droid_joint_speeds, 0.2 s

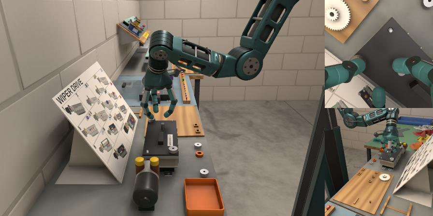R joints -35 18 94 -42 -106 -105, 441 173 986, 0 1 -100, -59 81 1, 41, tips 0 -29 152, 25 15 152, -25 14 152. Torso joints 832. Base. Camera 124 873 1329, 36 -85 -39, -92 -39 -2

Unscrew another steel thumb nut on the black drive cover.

[0.24, 0.36, -0.60, -0.04, -0.23, 0.59, 0.72, 0.000, 0.000, 0.000, 0.000, 0.000, 0.000, 0.000, 0.000, 0.000, 0.000, 0.000, 0.000, 0.00]
